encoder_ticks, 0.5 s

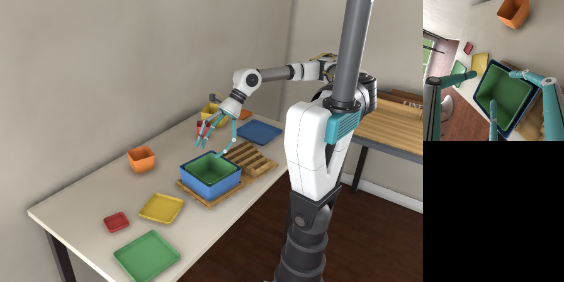R joints 78 55 -84 117 -82 50 -28, 434 21 147, 7 66 -75, -9 -74 -66, 80, tips 0 -48 200, 40 23 199, -40 23 199. Torso joints 350. Base. Camera -340 767 844, 60 -60 -53, -70 -71 1
2936,2669,1088,3384,1114,2621,1735,80,0,-48,200,40,23,199,-40,23,199,350,0,0,2048

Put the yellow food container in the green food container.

2941,2772,1119,3292,1135,2620,1756,72,0,-43,200,37,21,199,-37,21,199,350,0,0,2048
